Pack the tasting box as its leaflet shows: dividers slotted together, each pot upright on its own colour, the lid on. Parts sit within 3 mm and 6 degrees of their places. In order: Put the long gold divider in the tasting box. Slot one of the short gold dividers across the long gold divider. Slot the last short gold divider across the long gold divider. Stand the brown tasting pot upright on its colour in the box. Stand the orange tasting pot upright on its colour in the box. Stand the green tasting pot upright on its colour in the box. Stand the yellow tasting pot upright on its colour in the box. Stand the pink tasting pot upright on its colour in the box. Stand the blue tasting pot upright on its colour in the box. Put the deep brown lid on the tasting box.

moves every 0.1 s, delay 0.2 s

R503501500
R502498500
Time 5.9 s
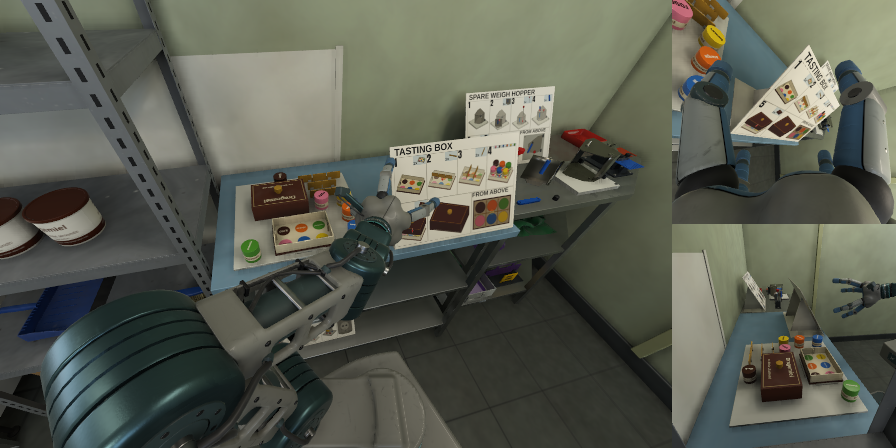C544 R535601372536532588592473472160t500407658i593500658m500593658r407500658e474552267

R502492500e490496485
R502484500e491487486
R503481501e492482487
R503484501e492484487
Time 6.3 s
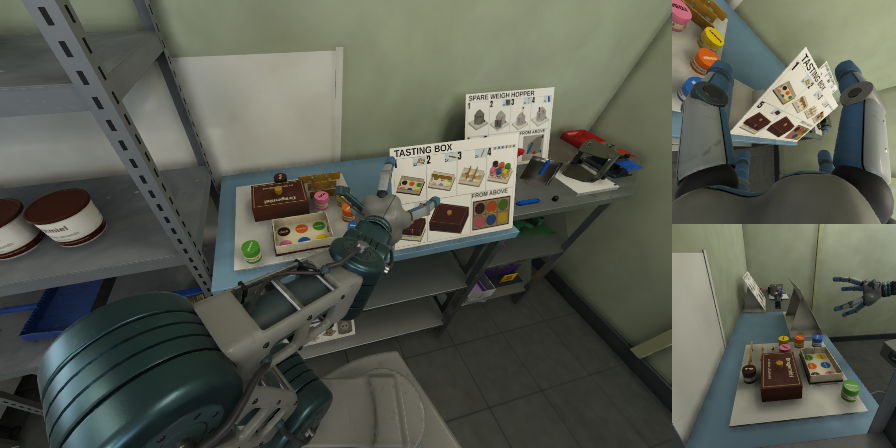C544 R535601372536532588592473472160t500407658i593500658m500593658r407500658e474552266

R502490500e492491486
Re491500485
hold
hold
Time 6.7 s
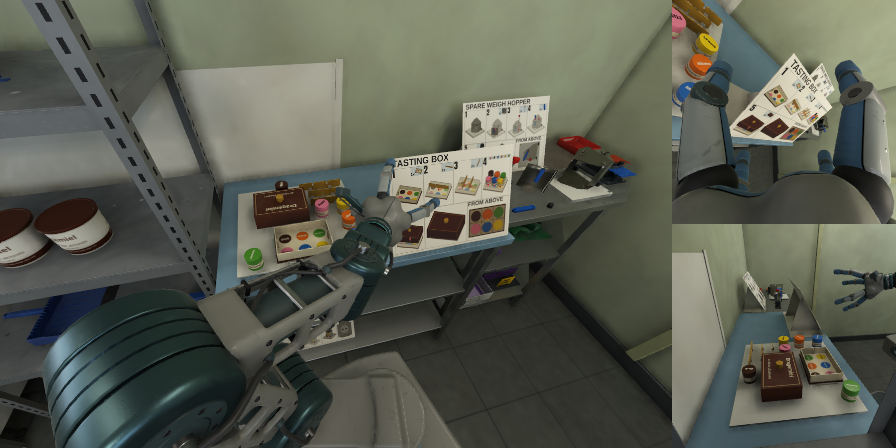C544 R535602372536532588592473472160t500407658i593500658m500593658r407500658e475552267

hold
hold
B504500497
B516500488
B532499476
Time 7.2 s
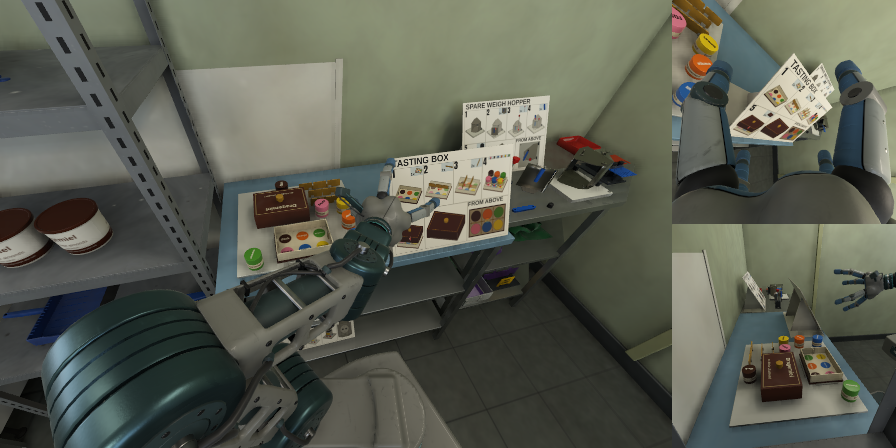C544 R535602372536532588592473472160t500407658i593500658m500593658r407500658e474552267

R502503504 B544499467
B548498465
B545499467
B534499476
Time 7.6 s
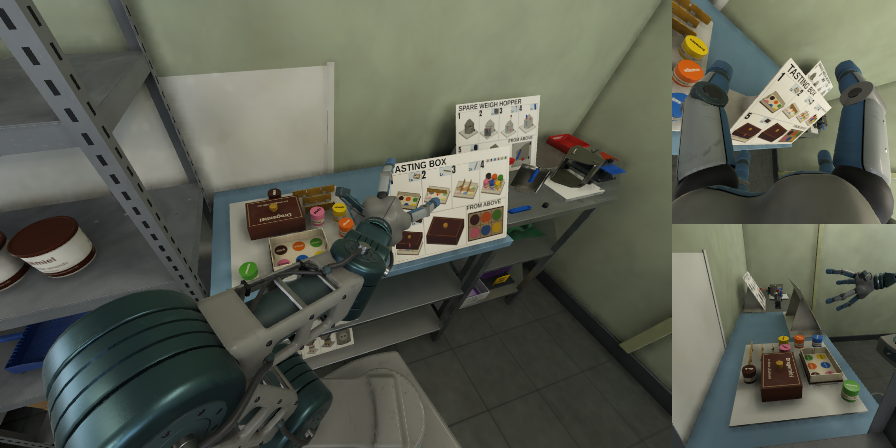C545 R535602372536532588592473472160t500407658i593500658m500593658r407500658e474551270

B519500488
R503500497
hold
hold
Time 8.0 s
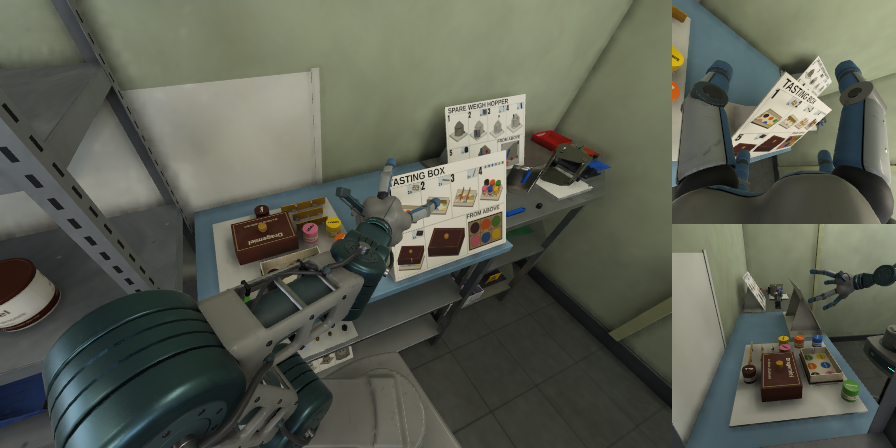C545 R534602371536532587592473472160t500407658i593500658m500593658r407500658e473552263

hold
hold
hold
hold
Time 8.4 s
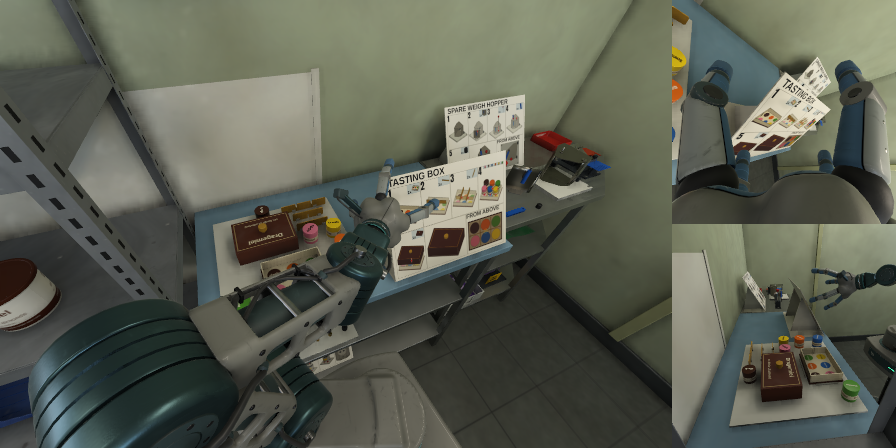C544 R534601372536531588592473471160t500407658i593500658m500593658r407500658e475552268

hold
hold
hold
R492502504496499499500t500507500i493500500m500493500r507500500e493507476
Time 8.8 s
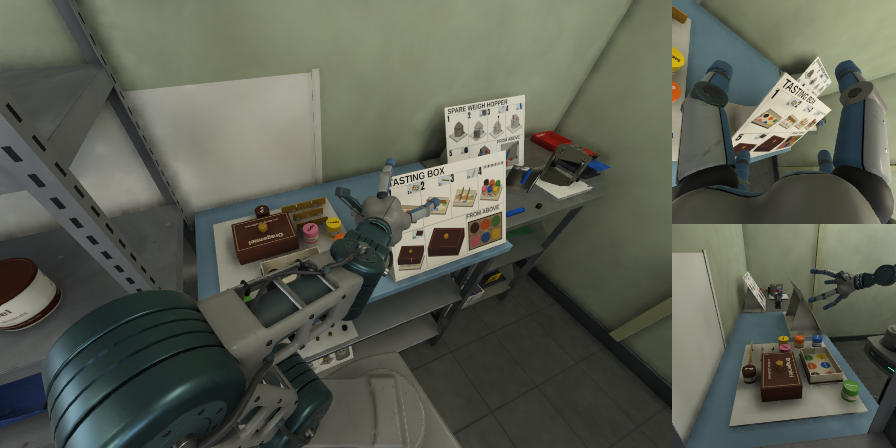C544 R535601372536532588592473472160t500407658i593500658m500593658r407500658e475552267

R479502506493498497500t500512500i488500500m500488500r512500500e499509465
R469503510489497496500t500511500i489500500m500489500r511500500e516506462
R464504515485495495500t500511499i489500499m500489499r511500499e533500472
R459506520482493493500t500511500i489500500m500489500r511500500e535495493
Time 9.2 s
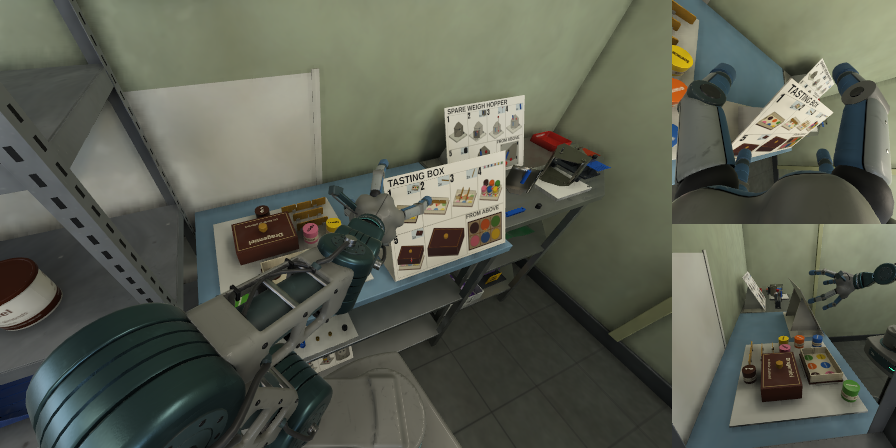C544 R528602374536537586592469475150t500416658i585500658m500585658r415500658e477552261

R455510524479491492500t500511500i489500500m500489500r511500500
R456514530477490493500t500512500i489500500m500488500r511500500
R460518534476488493500t500511500i489500500m500489500r511500500
R464521537475486494500t500511500i489500500m500489500r511500500
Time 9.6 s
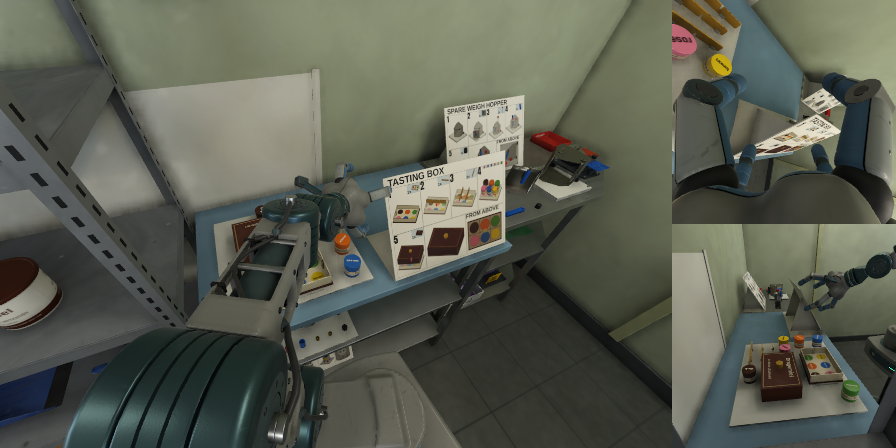C544 R510606382532556576589455496124t500429658i572500658m500572658r428500658e486550269

R468524539475484495500t500512500i489500500m500489500r511500500
R472526541475483496500t500512500i489500500m500489500r511500500
R476527541476482497500t500512500i489500500m500488500r511500500
R479528542477481499500t500512500i488500500m500488500r512500500
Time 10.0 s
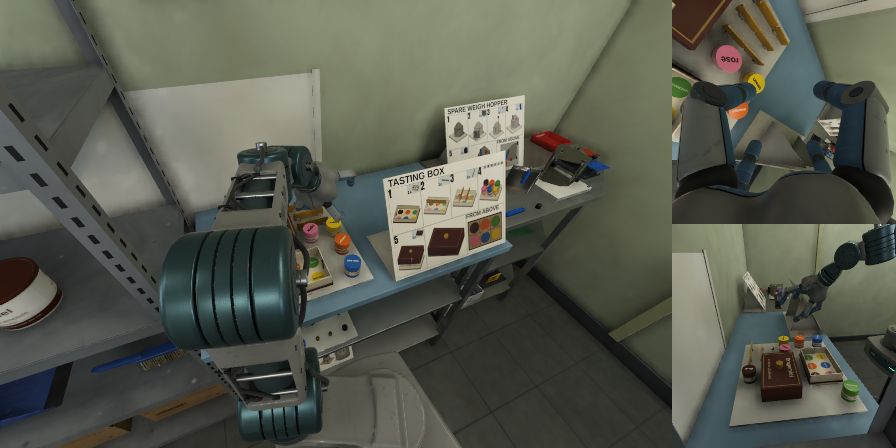C544 R494615397524579557582452531096t500444658i560500658m500559658r440500658e485551296

R481529543478480500500t500512500i488500500m500488500r512500500
R482530545479480501500t500513500i487500500m500487500r513500500
R481531545480481503500t500512500i487500500m500487500r513500500
R481531545482482504500t500506500i487500500m500487500r513500500
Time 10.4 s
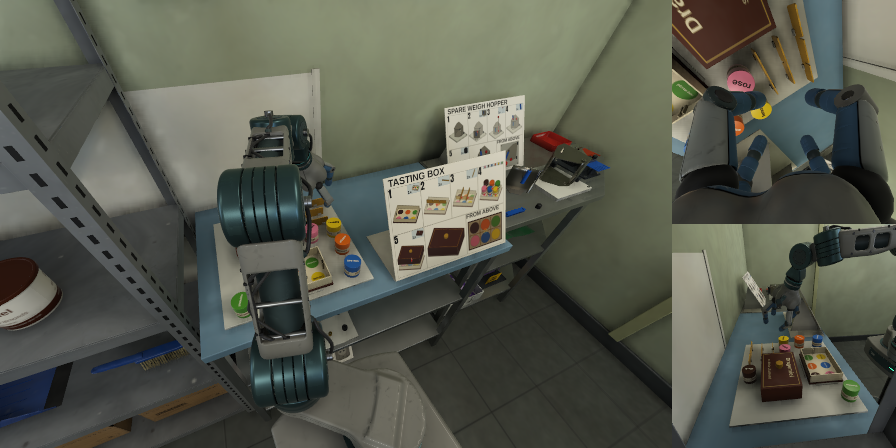C544 R484627414514594532567467566068t500459658i546500658m500546658r454500658e484559329

R483530543485483505500t500504500i494500500m500494500r506500500
R485528538488486505500t500502500i494500500m500495500r506500500
R488525531490489505500t500505499i495500498m500495498r505500498e502544546
R491521520494492504500t500501499i498500499m500498499r502500499e502536532
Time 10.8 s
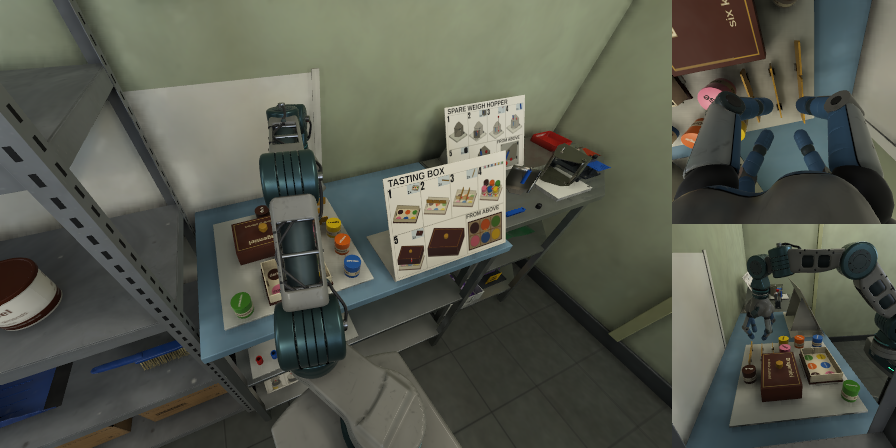C545 R475640431505600509548490587046t500468658i534500658m500533658r466500658e487575358

R493516509497495502500i499500500m500499500r501500500e503522519
R494505497e501511510
R496498492501499501500t500499501e500508506
Re501509505
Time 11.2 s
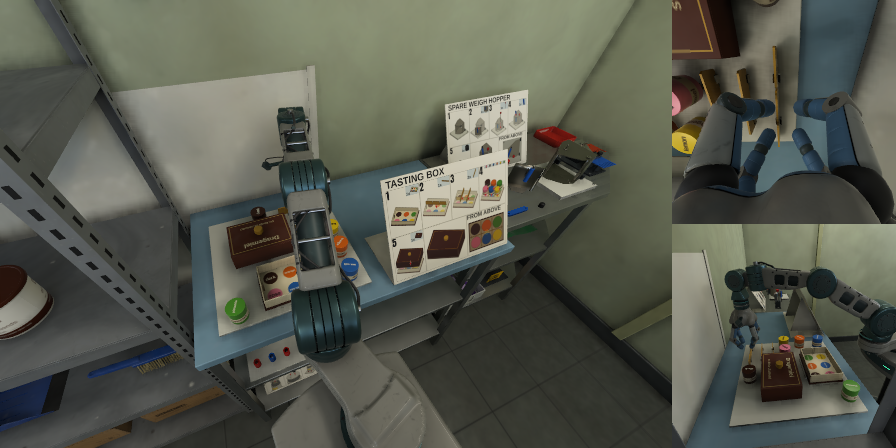C545 R469649434501600499539501592042t500470657i531500657m500531657r469500657e485585362

hold
hold
hold
R501499496
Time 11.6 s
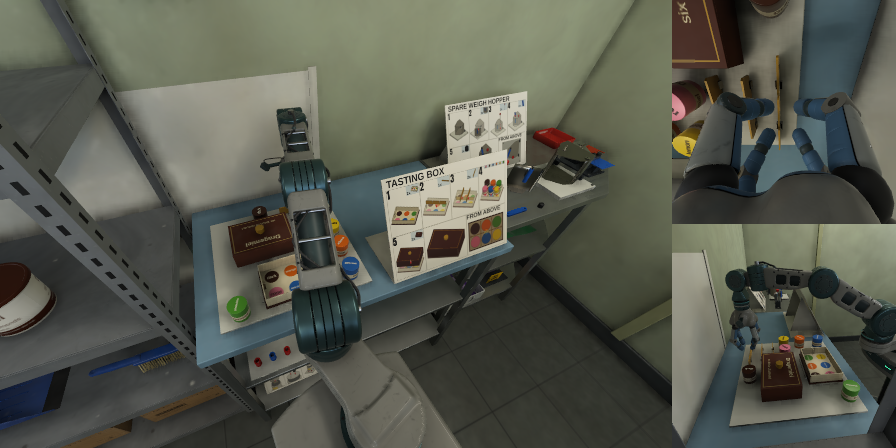C545 R469649434500600499539500592043t500469658i531500658m500531658r469500658e486585362

hold
R502501499
R501501499e502510511
R500501500e505507513
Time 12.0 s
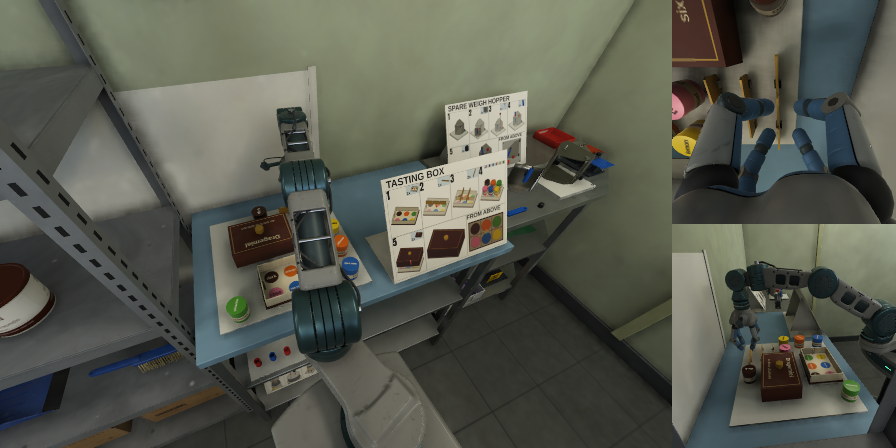C545 R469648434500600500539500592043t500469658i531500658m500531658r469500658e486585362

R500501502e508508514
R501501502e510509515
R501501500e512510514
Re512510512
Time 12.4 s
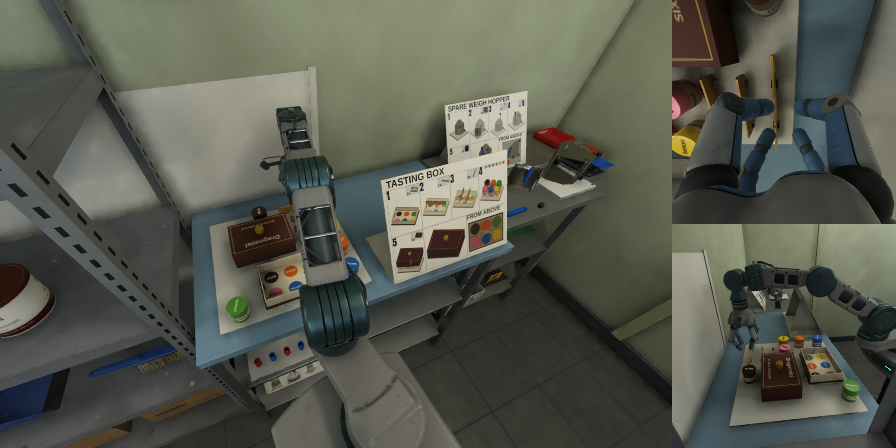C545 R468648436500600500539500592043t500469658i531500658m500531658r469500658e489583365

R502501495e513510510
R502501493e512510508
R503501492e509511506
R502501492e508513505
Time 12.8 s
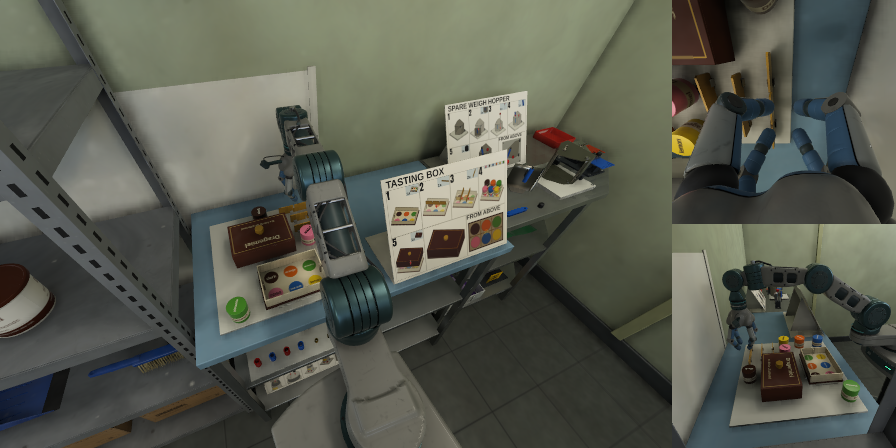C545 R468649437501600500539500592043t500469658i531500658m500531658r469500658e495582367

R501501492e505513505
R502501493e501512505
hold
hold
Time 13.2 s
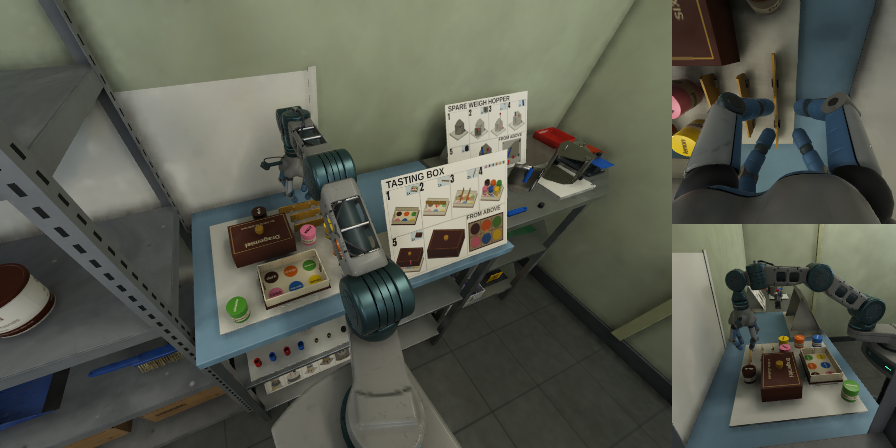C545 R469649435500600500539500592043t500469658i531500658m500531658r469500658e500582367

hold
hold
hold
R502501496
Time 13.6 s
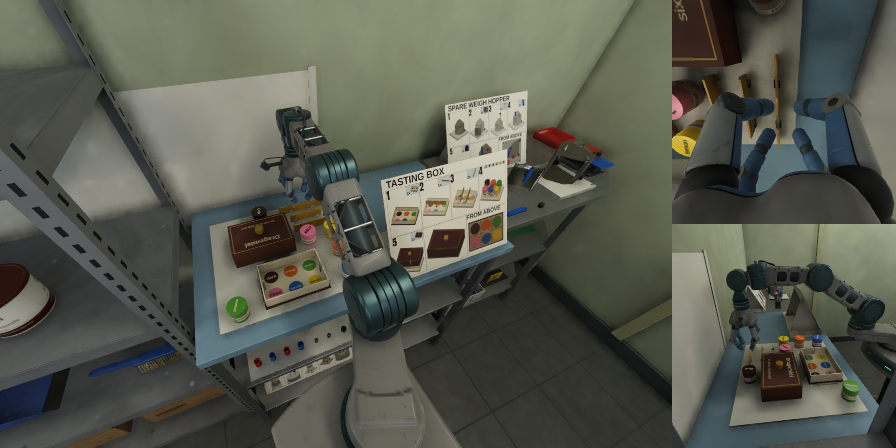C545 R469649435500600500539500592043t500469658i531500658m500531658r469500658e500582367

R503501494
R503501494
hold
hold
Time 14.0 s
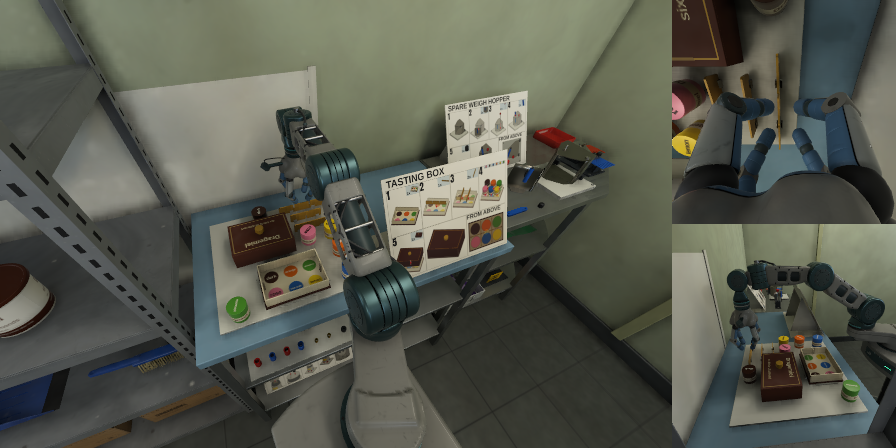C545 R469649434500600500539500592043t500469658i531500658m500531658r469500658e500581366

R503506495t500504500i496500500m500496500r504500500
R504511493t500506498i492500497m500492497r508500497
R504515493t500504500i496500500m500496500r504500500
R503516495t500506498i491500497m500491497r509500497
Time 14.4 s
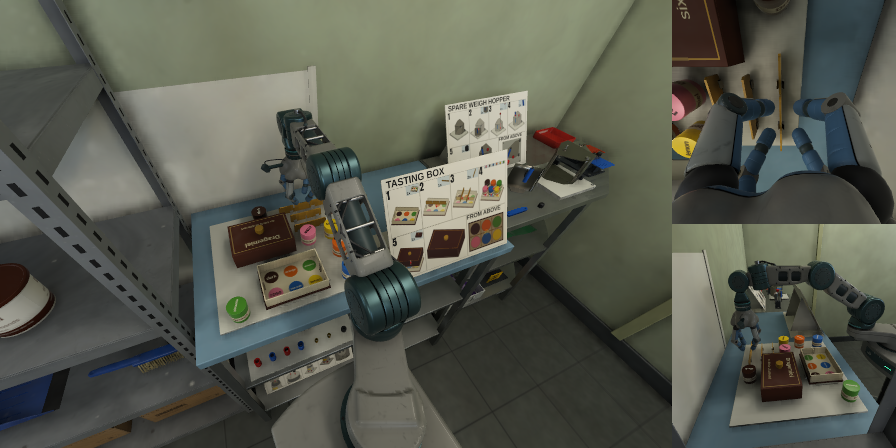C545 R469651433500600500539500592036t500472657i528500657m500528657r472500657e501580365

R502515497t500499501i502500501m500502501r498500501
R502512498i502500501m500502501r498500501
R502507497
Rt500499500
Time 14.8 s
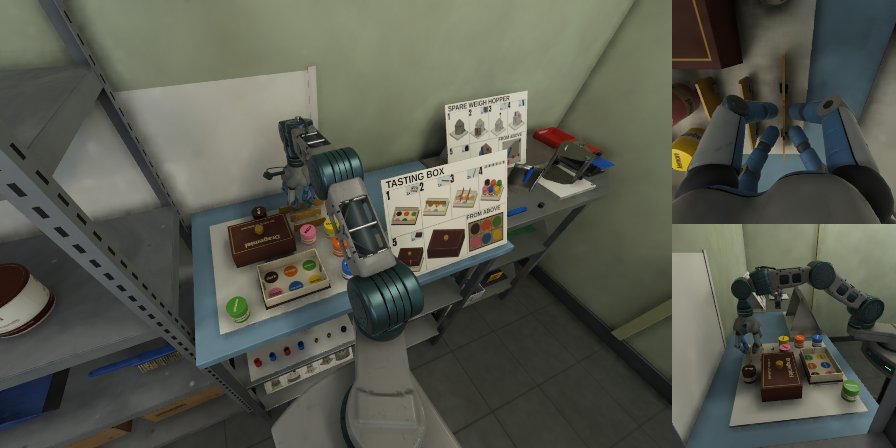C545 R470657432500600499539500592032t500474657i525500657m500525657r475500657e502581365

R501500498
hold
Rt500505500i495500500m500495500r505500500
R501500498
R501500499t500505500i495500500
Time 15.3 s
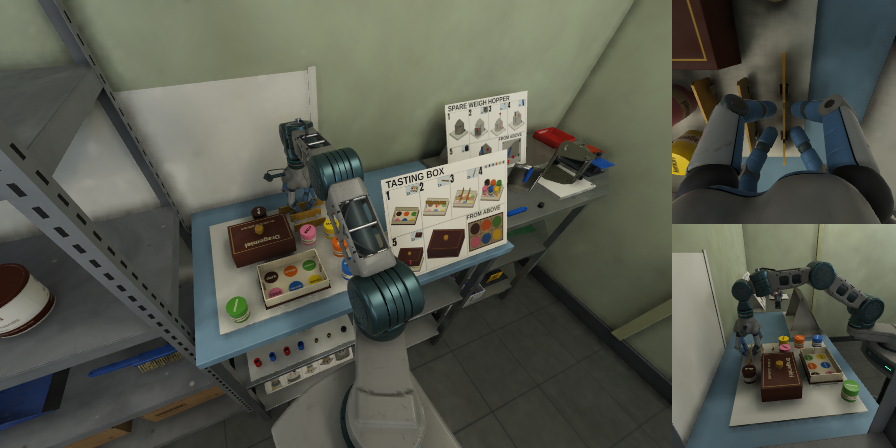C545 R470657432500600500539500592034t500473657i526500657m500526657r474500657e502581365

Rt500505500i495500500m500495500r505500500
Rt500505500i495500500m500495500r505500500
Rt500505500i495500500m500495500r505500500
Rt500505500i495500500m500495500r505500500
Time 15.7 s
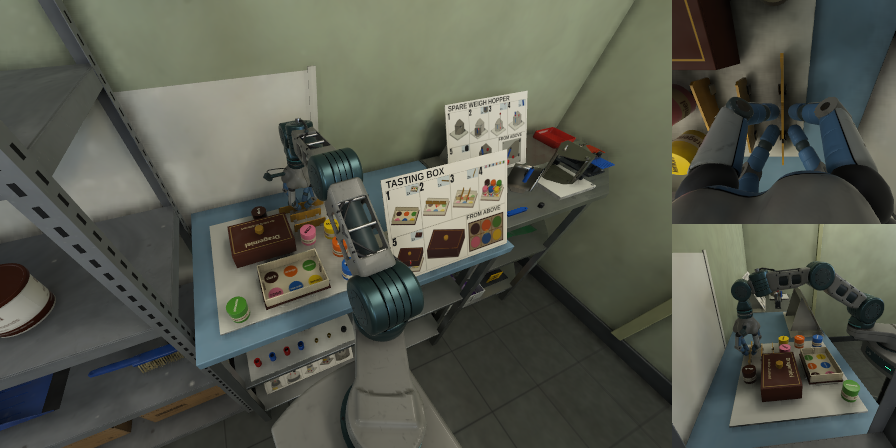C545 R470657433500600500539500592021t500480657i520500657m500520657r480500657e502581366

Rt500505500i495500500m500495500r505500500
Rt500505500i495500500m500495500r505500500
Rt500501500i495500500m500495500r505500500
Rt500502498i497500498m500497498r503500498
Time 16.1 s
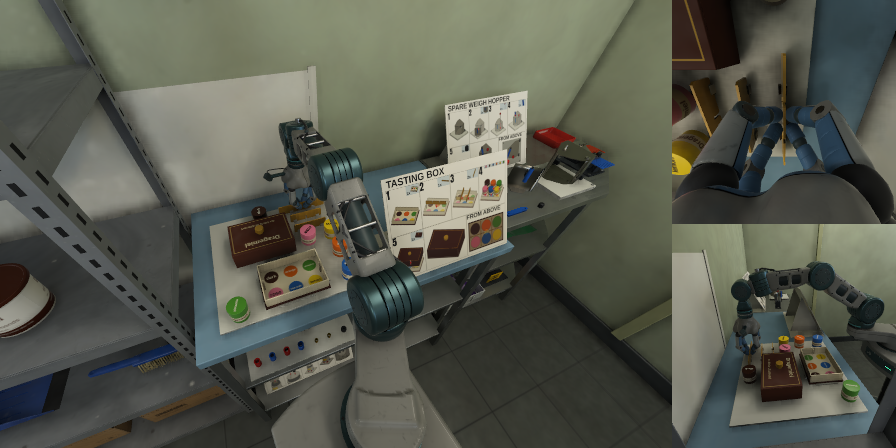C545 R470657433500600500539500592010t500486658i515500658m500515658r485500658e502581366

Rt500507496i490500494m500490494r509500494
Rt500512493i484500490m500484490r516500490
Rt500512494i483500490m500483490r517500490
hold
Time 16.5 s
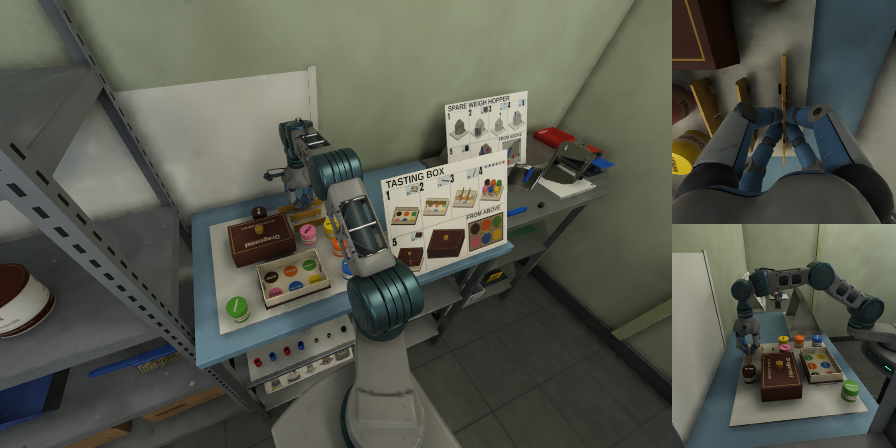C545 R470657433500600500539500592006t500487657i513500657m500513657r487500657e502581366

hold
R501493497
R501485497
R501475493
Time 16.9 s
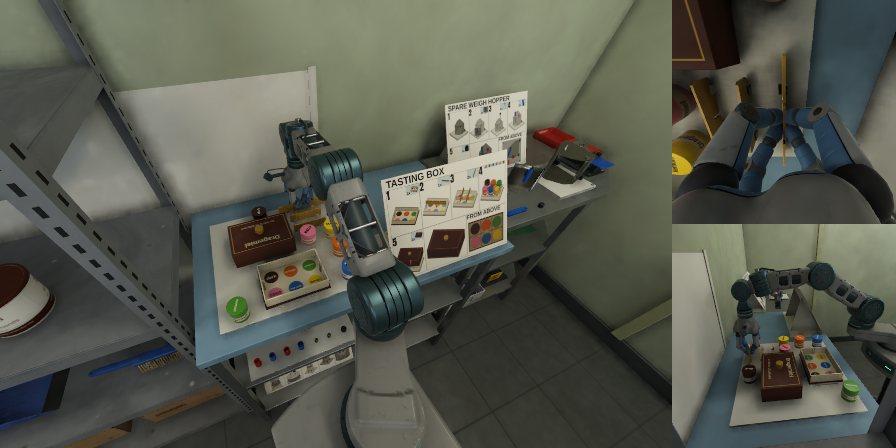C545 R470656433500600500539500592005t500488657i512500657m500512657r488500656e502581365

R501470487
R501470473
R502474460
R502482451
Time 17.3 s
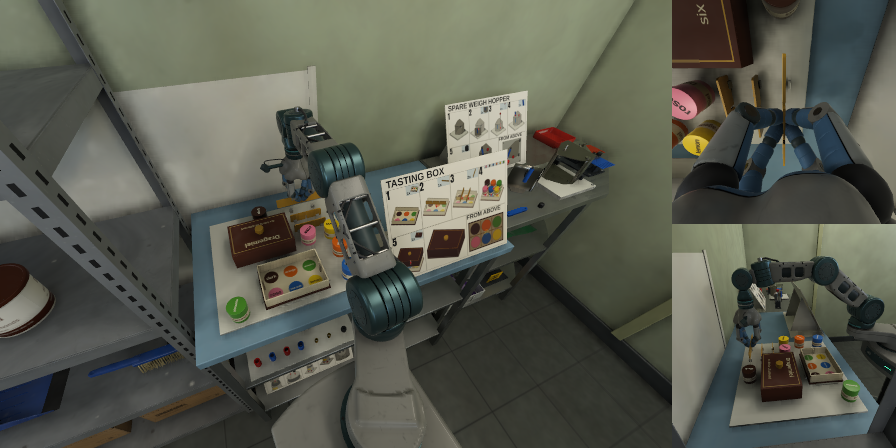C545 R470645427500600500539500592005t500488657i512500657m500512657r488500656e503574360

R501491447e513478471
R501498445e514482472
R502500445
R501500445
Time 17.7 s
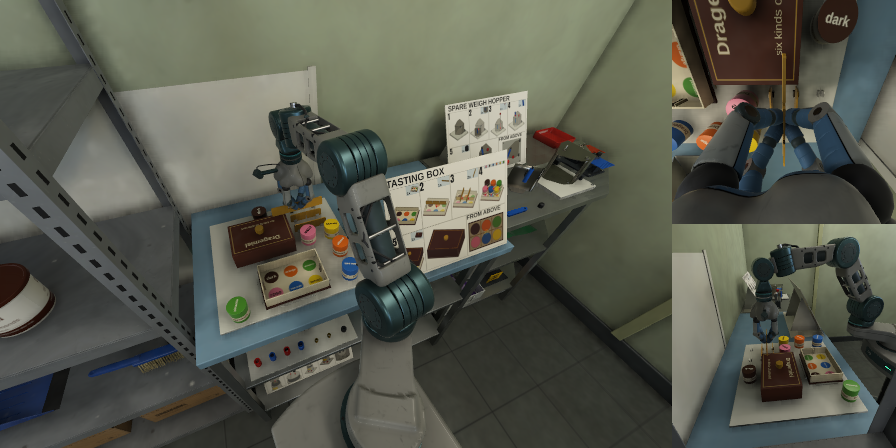C545 R470640406500600501539499592005t500488657i512500657m500512657r488500656e511561344

R500500444
R501501444
R501501445
R501502447
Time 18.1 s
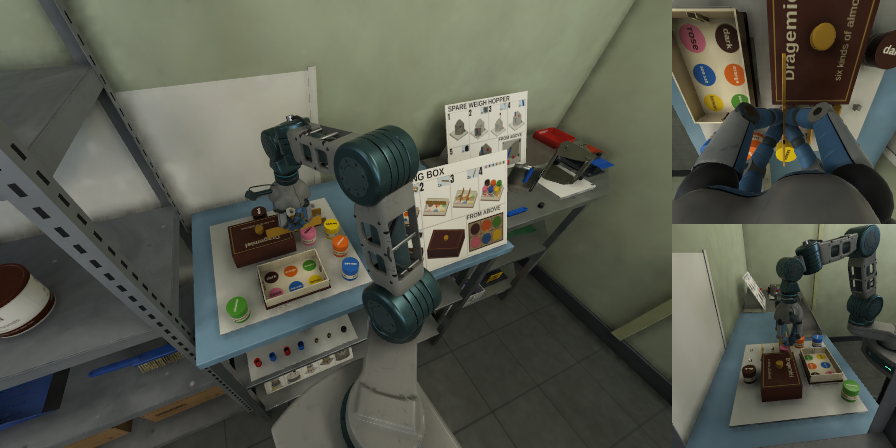C545 R470640383500600501539499592005t500488657i512500657m500512657r488500656e519554330

R501504449
R500507456
R500510465
R501514479
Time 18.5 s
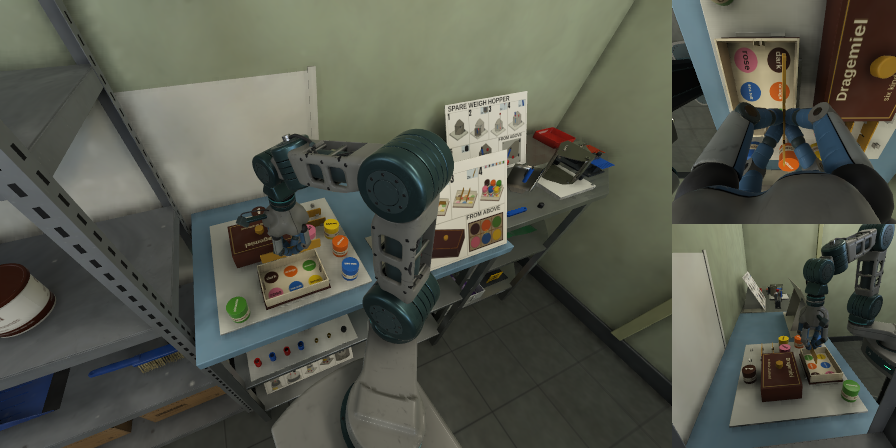C545 R471641363500600501539499592005t500488657i512500657m500512657r488500656e526551319

R501515490
R501510497
hold
hold
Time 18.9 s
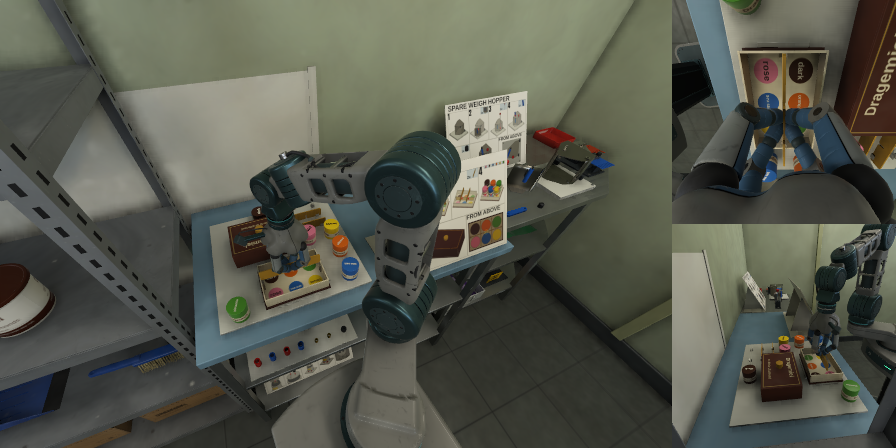C545 R471646357500600500539500592005t500488657i512500657m500512657r488500656e527550318

hold
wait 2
R501500500
hold
R501500500
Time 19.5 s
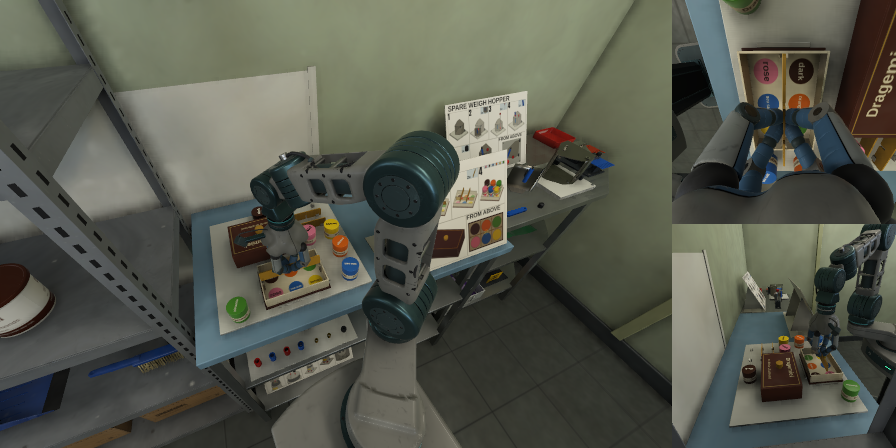C545 R471646357500600500539500592005t500488657i512500657m500512657r488500656e526550318

hold
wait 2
R501502499
R502504498500499501500
R502505498
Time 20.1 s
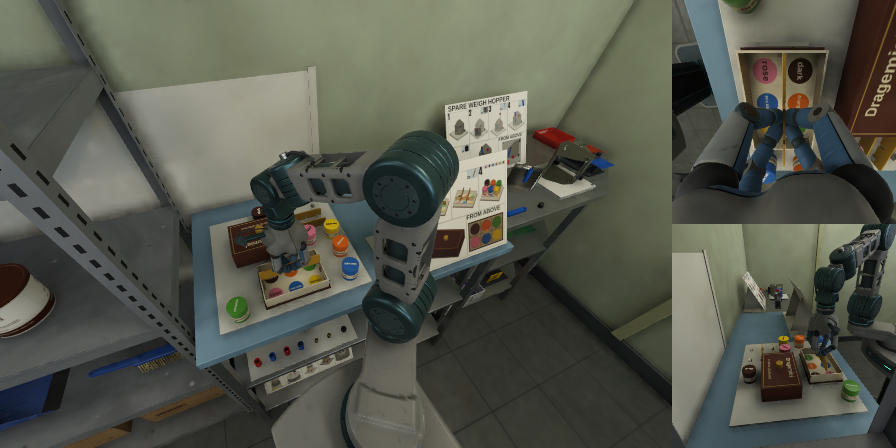C545 R471646358500600500539500592005t500488657i512500657m500512657r488500656e526550319

R502506498
R501506499
R501506499
R502506499
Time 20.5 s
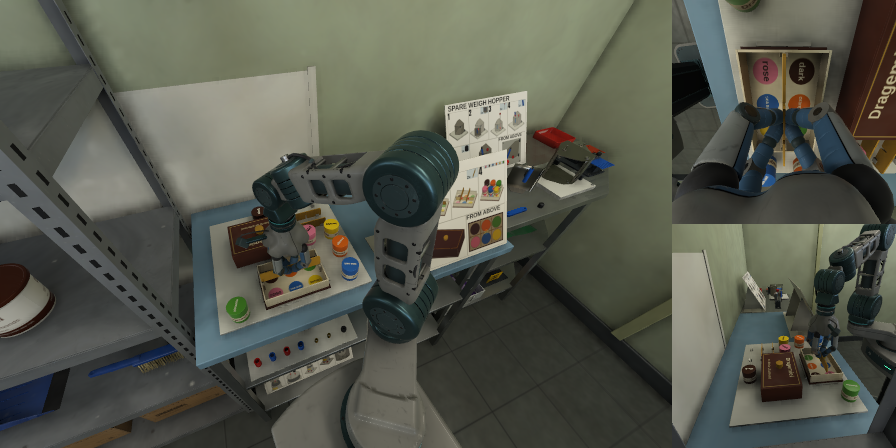C545 R471649357500600500538500592005t500488657i512500657m500512657r488500656e526551319

R501506499
R501506499
R501507499
R501506499
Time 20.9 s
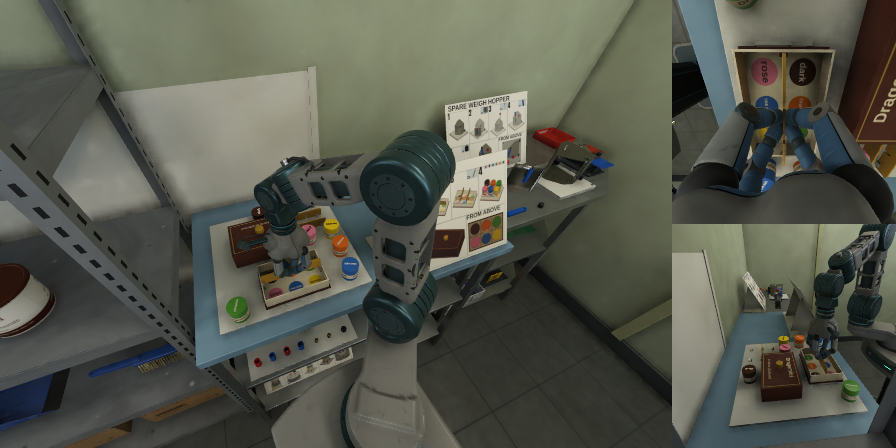C545 R471651358500600500538500592005t500488657i512500657m500512657r488500656e525551320

R501506499
R501506499
R501506499
R501506499
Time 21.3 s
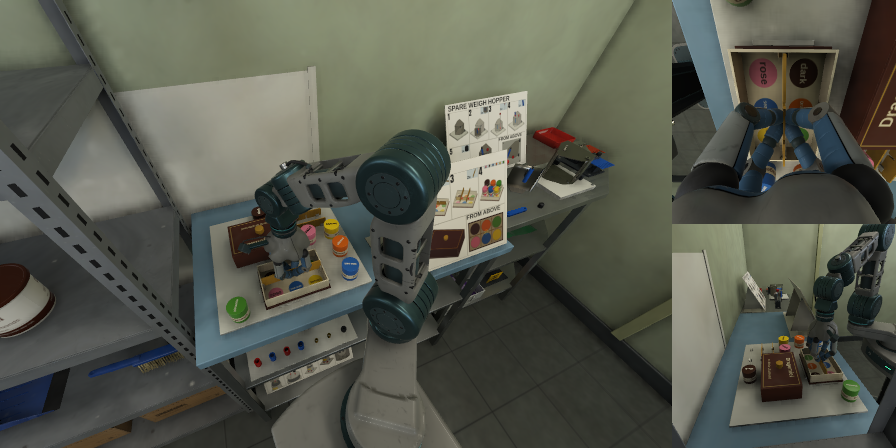C545 R471653358500600500538500592005t500488657i512500657m500512657r488500656e524551320

R501506498
R501506498t500510495i483499490r516499491
R501505499
hold
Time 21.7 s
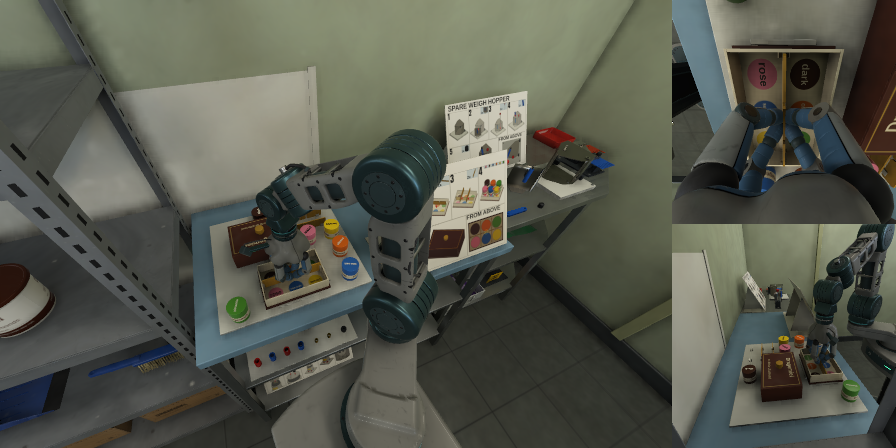C545 R471656357500600500538500592005t500488657i512500657m500512657r488500656e523551321

R501501499
hold
hold
hold
Ri484499491r516499491
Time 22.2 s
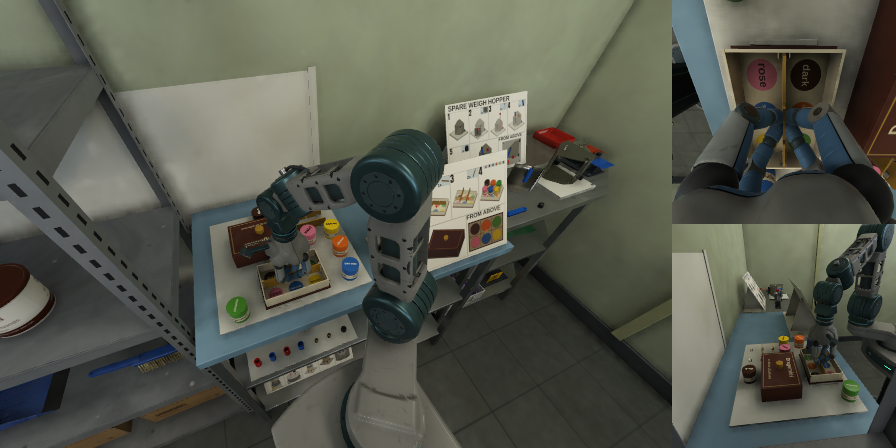C545 R471656358500600500538500592005t500488657i512500656m500512656r488500656e523551321

Ri484499491r516499491
Rt500495500i503500500m500503500r497500500
Rt500496499
Rt500496499i503500500m500503500r497500500
Rt500495500i503500500m500503500r497500500
Rt500498501i503500500m500503500r497500500
R501500499t500500501i503500500m500503500r497500500
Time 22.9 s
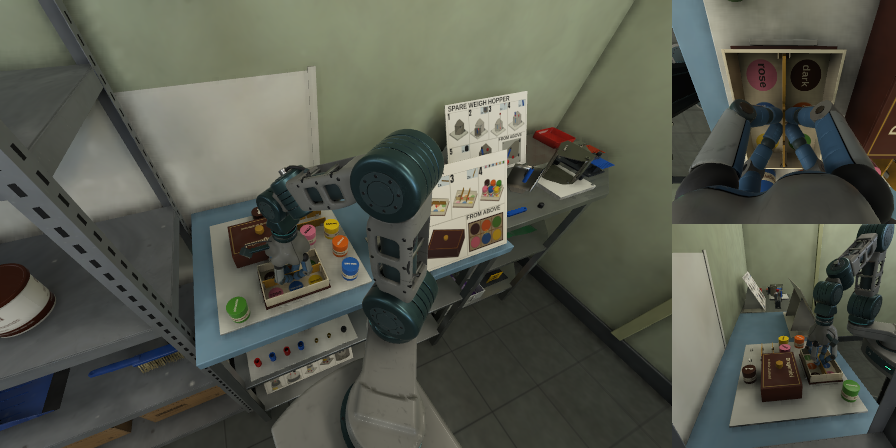C545 R471657357500600500538500592013t500483656i515500657m500515656r485500656e523551321

Rr497500500
Ri501500501m500501501r499500501
Rt500500501
Rt500499501
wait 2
R501489499
R502478500
